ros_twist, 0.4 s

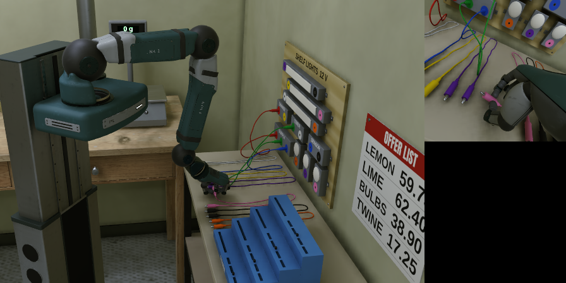R 306 338 3, -14 28 -95, 89 46 0, 3, tips 17 31 107, 20 52 108, 6 45 63. Base. Camera 879 -1002 854, -37 83 -41, 91 41 2

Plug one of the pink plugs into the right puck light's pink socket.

twist: {linear: {x: 0.002, y: 0.028, z: -0.009}, angular: {x: 0.75, y: 0.27, z: -0.63}}
gripper: {position: 0.000}
thumb: {thumb_x: 0.000, thumb_y: 0.000, thumb_z: 0.000}
index: {index_x: 0.000, index_y: 0.000, index_z: 0.000}
middle: {middle_x: 0.000, middle_y: 0.000, middle_z: 0.000}
cmd_vel: {linear: {x: 0.000, y: 0.000}, angular: {z: 0.000}}
